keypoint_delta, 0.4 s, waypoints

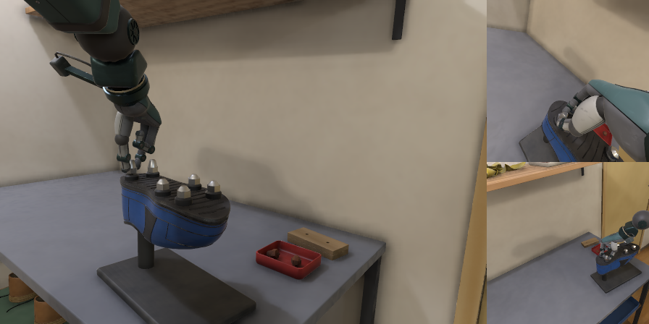R -192 115 595, -21 97 9, 39 0 92, 5, tips 15 33 124, 16 61 125, 7 45 63. Base. Camera 328, 1 17 98, 100 -4 0

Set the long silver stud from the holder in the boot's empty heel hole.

R500495500503501504499501496t501504499i501495499m500500503 B500500500
